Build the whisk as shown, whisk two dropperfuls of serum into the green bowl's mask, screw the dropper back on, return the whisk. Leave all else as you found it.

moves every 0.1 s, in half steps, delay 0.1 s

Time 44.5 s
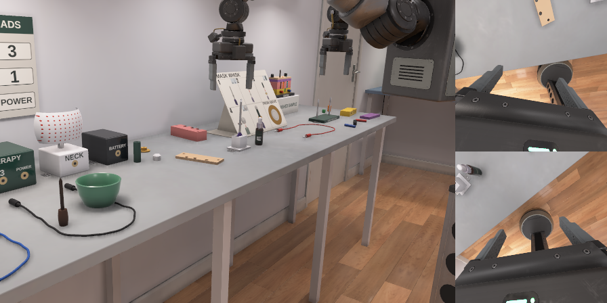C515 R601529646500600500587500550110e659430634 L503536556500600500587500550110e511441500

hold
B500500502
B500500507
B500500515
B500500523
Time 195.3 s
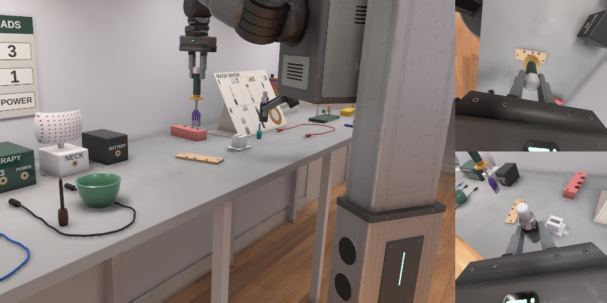C515 R538561625415552503504500600030e658507627 L480533595500600500406500535025e451447547

R507560610500520500500e492530494 L567520587500430500500e575514581
R479564608500518500500e460536499 L565520587502430500500e581508575
R465560594500516500500e442536501 L565520585502430500500e583518571
R467550580502514500500 L565520583502430500500e583530569
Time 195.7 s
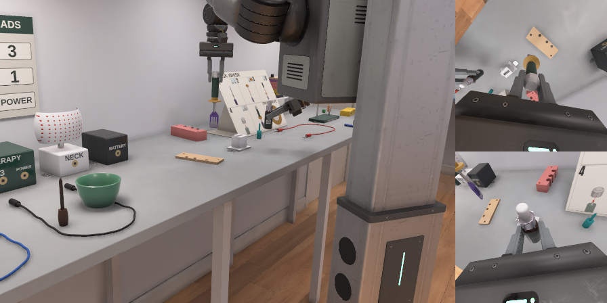C515 R539572645416552513516501599030e656512627 L492537611500600499400500491025e464449560

R473536558502510500500 L565518583502432500500
R480522538500506500500 L563516581502434500500e595532559
R490510516500504500500 L555514567500444500500e591524545
R498502504 L545510555502454502500e580522535
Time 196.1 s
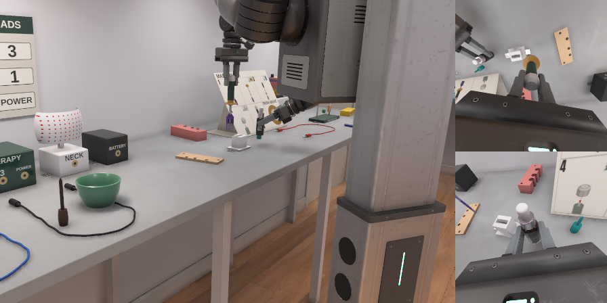C515 R533581658417552519523501597030e646517627 L505541629501600499417500445025e482456573

R500498498 L531506542502466502500
L520506528502476500500
L510502514
L504500504500496500500
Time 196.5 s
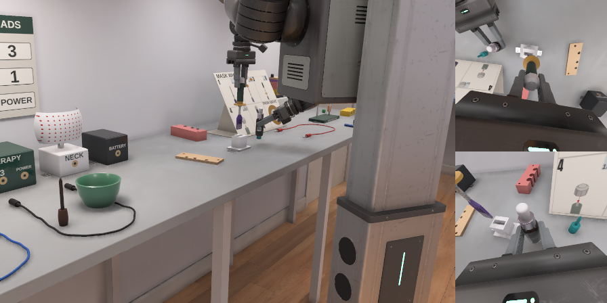C515 R533581659417552520524500597030e645518627 L514543639500600500435500424025e497461580

hold
hold
hold
hold
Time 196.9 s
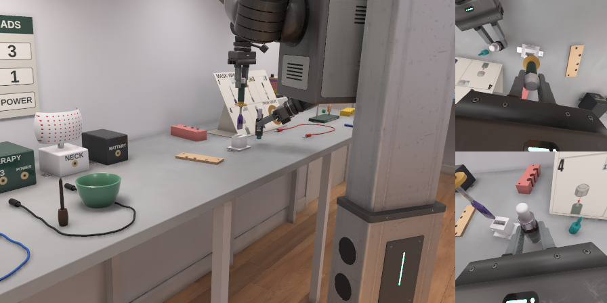C515 R533581659417552520524500597030e645518627 L514543639500600500436500423025e497461580

R500514500 L498512504
R500528500 L498524508
R500538500 L498528508
R500536500 L500524506500502498500
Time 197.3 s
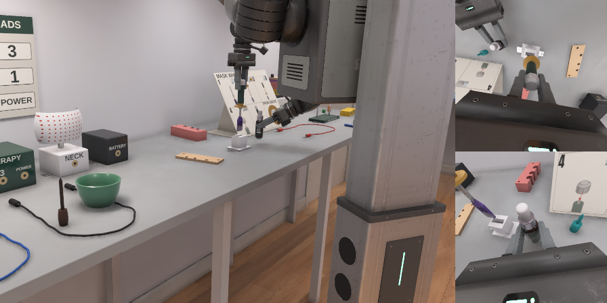C515 R533585659417552520524500597030e644521626 L513546640500600500436500423025e498464581

R502530498 L500522500
R500520498502500500522 L500522498500500500500
L500520498
L500518500
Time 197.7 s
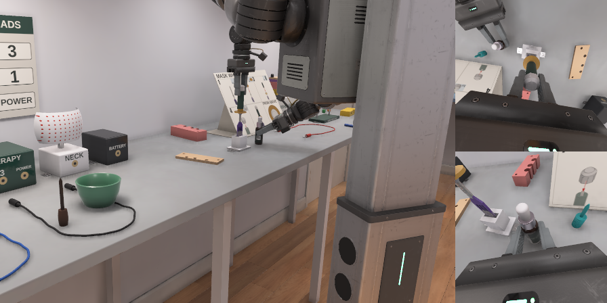C515 R533590659417552520524500597030e643524624 L513551640501600500435500424025e498466581

L500510500
hold
hold
R500500500
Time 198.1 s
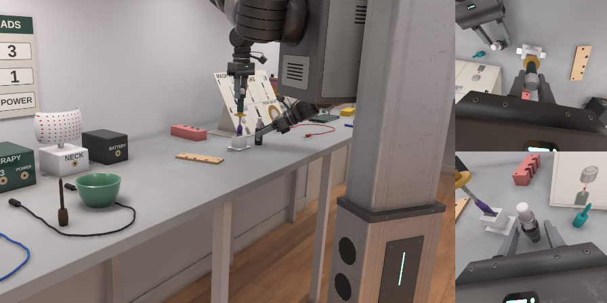C515 R533591659417552520524500597052e642524624 L513553641501600500436500423025e498468582

hold
hold
L500512500
L500524500
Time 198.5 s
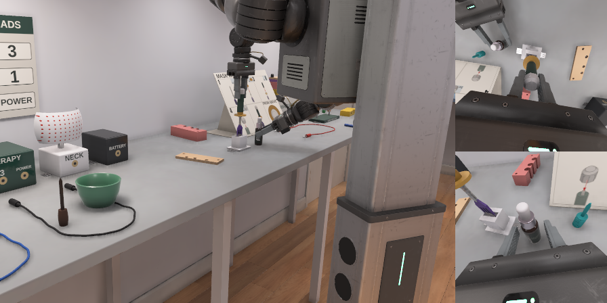C515 R533591659417552520524500597052e642524624 L513553640501600500436500423025e498468582

L500530500
L500530500500502500500
L500526500
R500500500 L500518500500502500526
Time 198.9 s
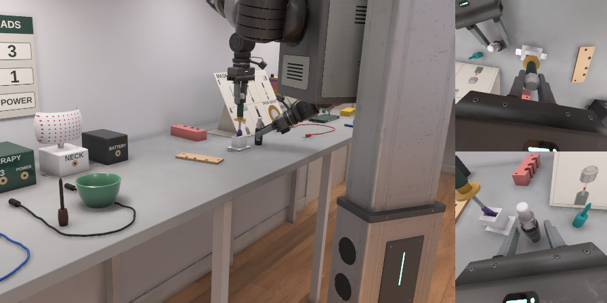C515 R533591659417552520524500597052e642524624 L514558640501600500436500423025e498471582

L498510500
hold
hold
hold
